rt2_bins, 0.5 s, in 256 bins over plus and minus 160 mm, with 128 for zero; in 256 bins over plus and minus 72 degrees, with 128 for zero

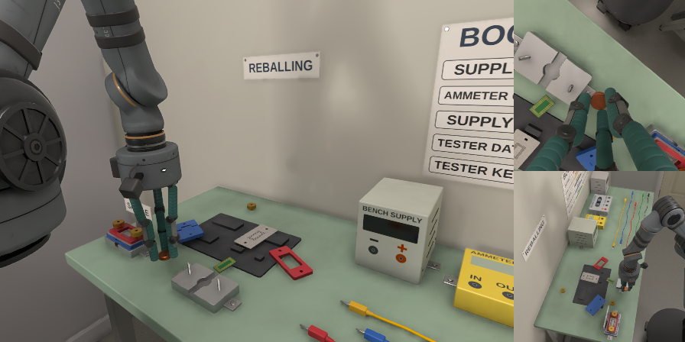R 431 67 70, 1 0 -100, -99 17 -1, 23. Base. Camera 146 -393 384, 74 59 -31, 61 -79 -4

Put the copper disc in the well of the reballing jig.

0 143 71 117 128 128 128 214 128 128 128
